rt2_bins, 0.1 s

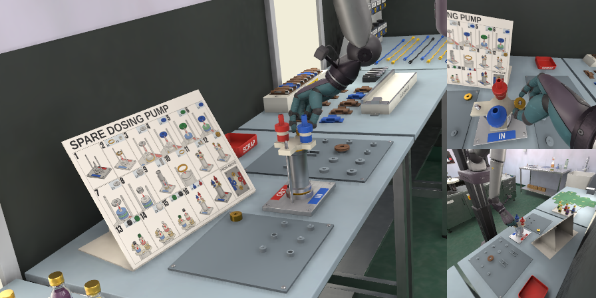R 491 -47 963, 19 43 -88, 91 -41 0, 18, tips 15 22 124, 16 66 124, 6 45 63, -10 43 56, -22 42 51. Base. Camera -12 1119 1369, 50 -80 -32, -86 -49 -13

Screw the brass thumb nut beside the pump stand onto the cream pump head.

0 128 129 128 128 128 169 208 128 128 128 128 128 128 128 128 128 128 128 128 128 128 128 128 128 128
